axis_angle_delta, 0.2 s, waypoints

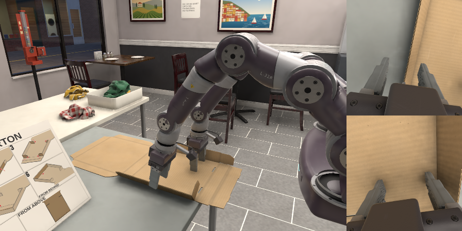R 511 -57 795, 0 0 -100, 1 -100 0, 76. L 551 180 853, 21 0 -98, 1 -100 0, 56. Base. Camera 172 768 1344, 45 -82 -36, -88 -48 -1

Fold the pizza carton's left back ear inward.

right position: -0.2 -0.1 -0.8; rotation: -0.56 0.83 -0.06 0.1
left position: 4.9 1.3 -0.1; rotation: 0.06 -1.00 0.00 6.0
base: 0.0 0.0 0.0
